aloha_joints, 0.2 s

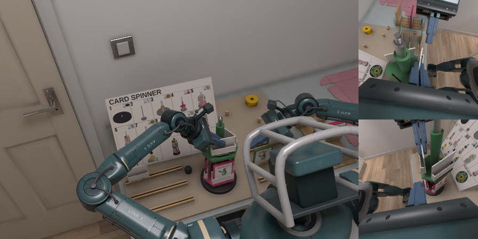R joints 95 59 -84 122 -55 51 -36, 378 -65 263, 0 79 -61, 100 0 0, 0. L joints 109 47 -96 110 -49 55 -40, 408 39 281, -4 -71 -70, -100 7 -2, 2. Torso joints 360. Base. Camera -299 335 1202, 67 -15 -73, -29 -96 -6
[1.908, 0.829, -1.681, 1.928, -0.851, 0.959, -0.693, 0.02, 1.652, 1.035, -1.469, 2.123, -0.967, 0.898, -0.620, 0.00, 0.360, 0.000, 0.000, 0.000]

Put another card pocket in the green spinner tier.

[1.897, 0.831, -1.687, 1.934, -0.861, 0.948, -0.697, 0.00, 1.652, 1.035, -1.469, 2.123, -0.967, 0.898, -0.620, 0.00, 0.360, 0.000, 0.000, 0.000]
